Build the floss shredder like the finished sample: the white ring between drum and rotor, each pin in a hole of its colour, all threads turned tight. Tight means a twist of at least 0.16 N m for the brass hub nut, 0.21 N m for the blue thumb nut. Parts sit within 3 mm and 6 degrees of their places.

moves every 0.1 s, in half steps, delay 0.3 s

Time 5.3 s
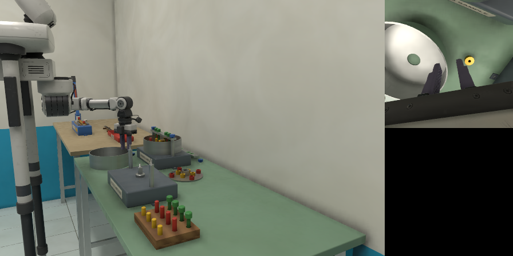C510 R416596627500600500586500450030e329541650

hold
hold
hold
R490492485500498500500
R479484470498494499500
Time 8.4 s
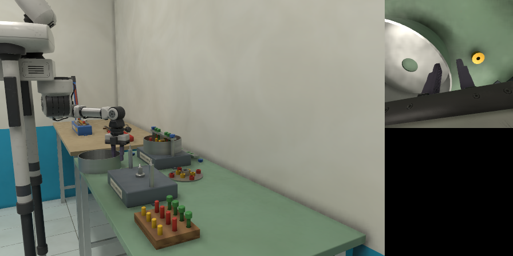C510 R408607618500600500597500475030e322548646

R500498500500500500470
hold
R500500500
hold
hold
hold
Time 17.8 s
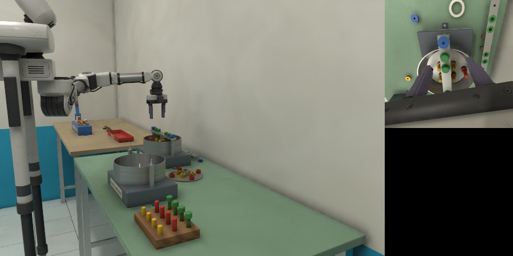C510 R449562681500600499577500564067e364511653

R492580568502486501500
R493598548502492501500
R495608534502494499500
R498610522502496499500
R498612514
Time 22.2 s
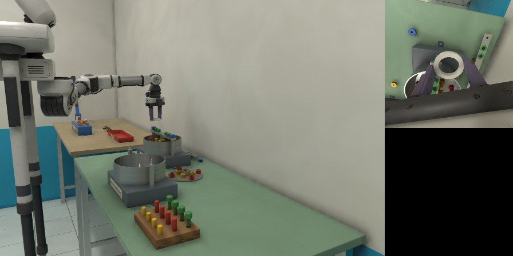C510 R446567693500600501564499577054e365513654

R502500383498500501500
R502500383
R502500383
R500498382498502499500
R500498382
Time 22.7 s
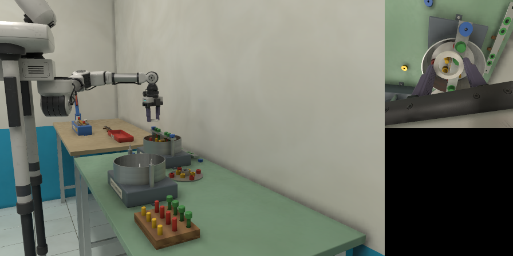C510 R446564663500600501564499576054e357508653

R502498383
R502500383
R500500382
R500500384
R500500384498502501500
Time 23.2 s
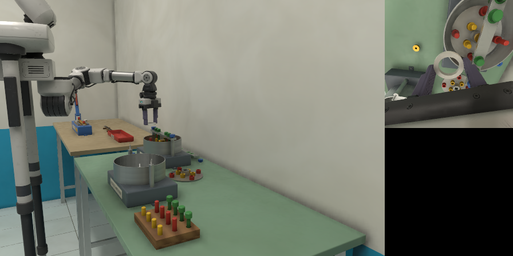C510 R446564633500600501565499576054e358504652

R500502384e560496493
R502506383e570522500
R500510382e578522494
R500512384
R499514386
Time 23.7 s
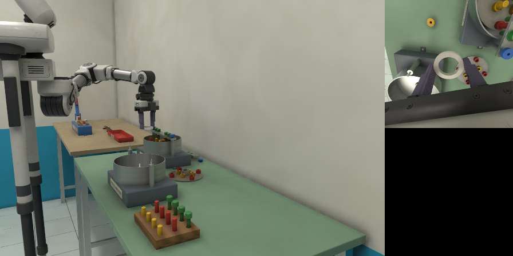C510 R446564603500600501566500575054e370500650

R501520387498502499500
R501528388
R500538392
R500552401
R499570417
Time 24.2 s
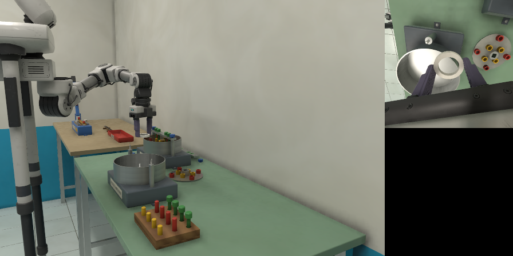C510 R447568573500600501566500575054e393501644

R500586438
R499594465
R501590488
R500568500500500500500
R499544502
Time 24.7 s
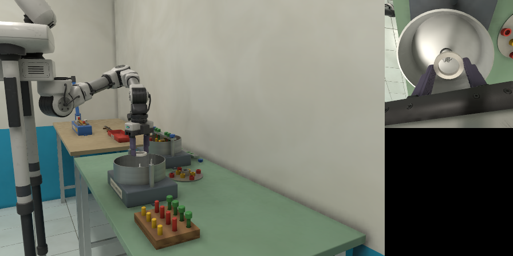C510 R447583549500600500566500575054e416504631

R499522502
hold
hold
hold
R501502498
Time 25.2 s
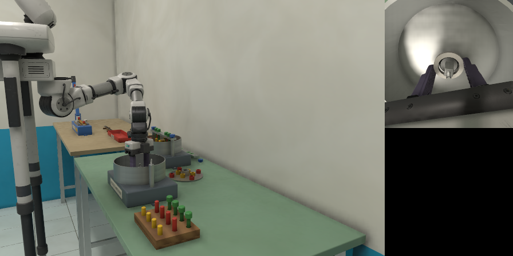C510 R447599548500600500566500575054e421512629

R501504496
R503508497
R502510499
R500510500
R499510502
hold
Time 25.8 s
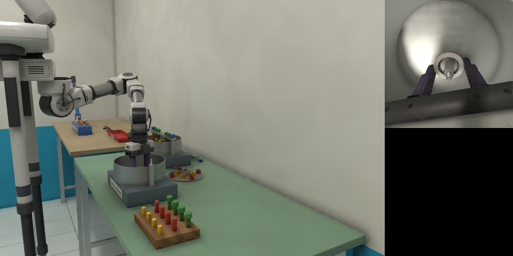C510 R447600547500600500566500575054e422512629

hold
R500504500500500500512
hold
hold
hold
R500496500
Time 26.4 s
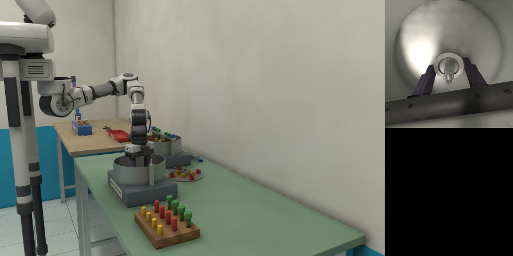C510 R447602547500600500566500575054e422513628

R500474500
R503448503
R513422512500504500500
R526410526500508500496e466466520
R547424548500512500500
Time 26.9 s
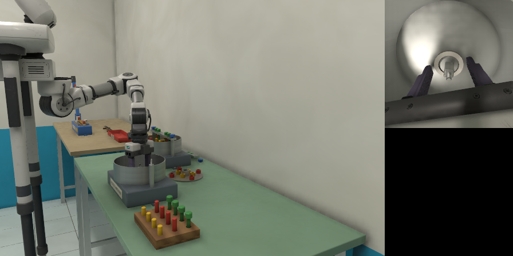C510 R447599547500600500566500575066e422512629

R567450568500516500493
R580476579500520500500
R584492582500522500497
R584500582500520500500
R582504582501520498497
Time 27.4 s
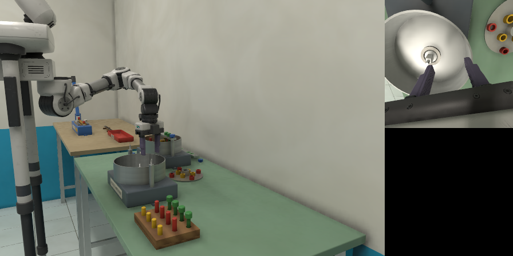C510 R458581559500600500574500568059e413505634

R582514582501520498500
R578528581502520499500
R572550573502518499500
R562570562502516499497
R544586545500512500500
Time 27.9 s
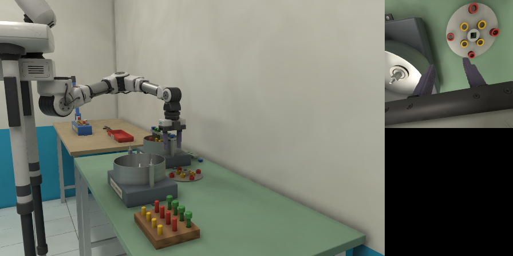C510 R480582580500600499585501553053e411511637

R528590528501508498500
R515576514501504498500
R507554504
R502528499
hold
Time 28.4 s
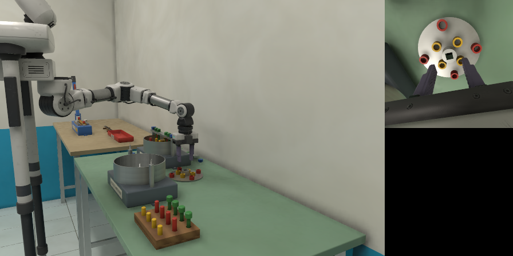C510 R492602593500600500590501543050e415523637

R500500500
hold
hold
R496508499
R494518498
R494526498
